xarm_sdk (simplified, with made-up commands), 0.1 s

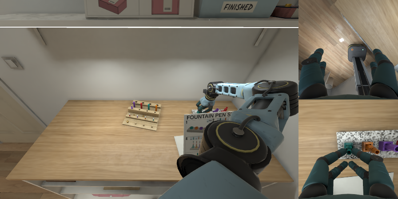R 233 -723 90, 10 -11 -99, -73 -68 0, 9, tips 19 -11 130, 19 15 130, -19 8 131, -19 -9 130. L 509 213 386, 0 0 -100, 0 -100 0, 112, tips 19 66 131, 19 -66 131, -19 -66 131, -19 66 131. Base. Head -46 41. Camera 111 -62 682, 52 -54 -66, -72 -70 0
right.set_servo_cartesian([232.9, -723.4, 89.6, 179.9, -8.5, -47.0])
right.set_gripper_position(71)
right.move_thumb(18.8, -10.7, 129.9)
right.move_index(18.6, 14.8, 130.3)
right.move_middle(-18.6, 7.7, 130.5)
right.move_ring(-18.6, -8.6, 130.4)
left.set_servo_cartesian([509.4, 212.8, 386.0, -179.9, 0.1, 0.0])
left.set_gripper_position(850)
left.move_thumb(18.6, 66.1, 131.0)
left.move_index(18.6, -66.1, 131.0)
left.move_middle(-18.6, -66.1, 131.0)
left.move_ring(-18.6, 66.1, 131.0)
base.move(0.0, 0.0, 0.0)
head.move(-45.8, 41.3)

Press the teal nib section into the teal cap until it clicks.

right.set_servo_cartesian([231.9, -723.7, 90.2, 180.0, -8.1, -47.0])
right.set_gripper_position(208)
right.move_thumb(18.7, -20.0, 130.5)
right.move_index(18.6, 24.0, 130.4)
right.move_middle(-18.6, 16.9, 130.7)
right.move_ring(-18.6, -16.9, 130.6)
left.set_servo_cartesian([509.2, 212.6, 386.3, -180.0, 0.1, 0.0])
head.move(-45.7, 41.3)
